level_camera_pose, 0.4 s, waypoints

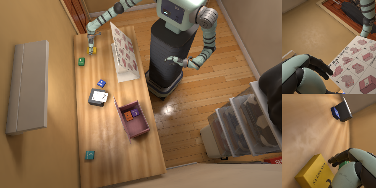R -483 1277 962, -27 96 -4, 1 -4 -100, 81, tips 12 -8 104, 18 85 105, 3 87 105. L 178 1086 698, -69 71 15, 69 71 -15, 40, tips 13 -13 105, 18 -65 105, 3 -66 105. Base. Camera 1300, -2 93 38, 100 2 0
R379819491473596496501496400081t500500500i500500500m500500500 L545772425431571515569571485040t500500500i500500500m500500500 B500500500

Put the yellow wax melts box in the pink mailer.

R379821491473596496501496400081t500500501i500501500 L545772425431571515569571485039
